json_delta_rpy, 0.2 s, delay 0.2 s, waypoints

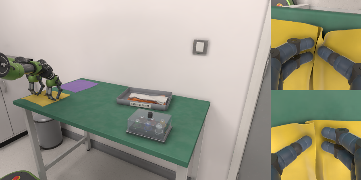R 432 -51 16, 0 1 -100, -100 -5 0, 13, tips 0 -14 144, 12 16 145, -12 15 145. L 421 136 15, -2 0 -100, 100 5 -2, 5, tips 0 11 143, 12 -11 144, -12 -11 144. Base. Camera -200 -1071 469, 80 50 -35, 53 -85 0

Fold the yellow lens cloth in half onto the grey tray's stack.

{"right": {"position": {"x": 0.3, "y": -0.1, "z": -1.2}, "grip": 0.09, "thumb": {"thumb_x": 0.0, "thumb_y": 2.0, "thumb_z": 0.0}, "index": {"index_x": 0.0, "index_y": -1.1, "index_z": 0.3}, "middle": {"middle_x": 0.0, "middle_y": -1.0, "middle_z": 0.0}}, "left": {"position": {"x": -0.5, "y": -0.1, "z": -0.9}, "rotation": {"roll": 0.0, "pitch": 0.1, "yaw": 0.0}, "grip": 0.13, "thumb": {"thumb_x": 0.0, "thumb_y": 7.0, "thumb_z": 3.0}, "index": {"index_x": 0.0, "index_y": -6.0, "index_z": 2.0}, "middle": {"middle_x": 0.0, "middle_y": -6.0, "middle_z": 2.0}}, "base": {"forward": 0.0, "left": 0.3, "turn_left": 0.0}}
